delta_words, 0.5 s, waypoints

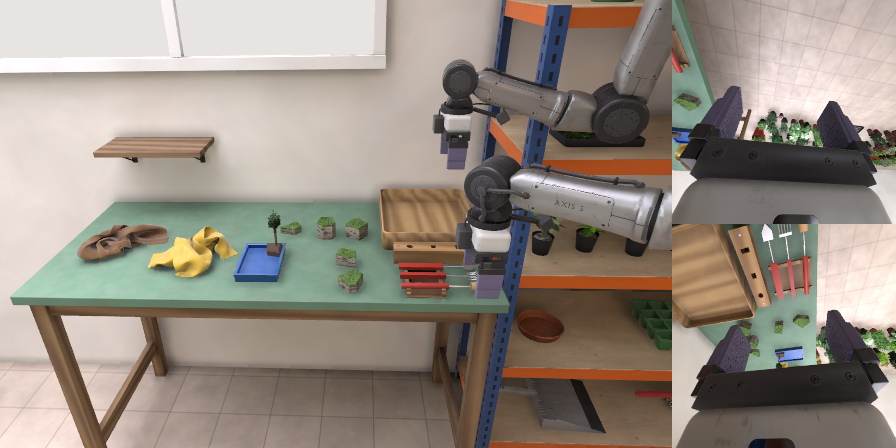R 261 371 1049, 0 100 0, -6 0 -100, 94. L 244 466 702, 0 100 0, -6 0 -100, 94. Base. Camera 710, -1 46 89, 100 2 0

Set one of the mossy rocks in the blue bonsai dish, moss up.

R near 1 L right 0 B652501498
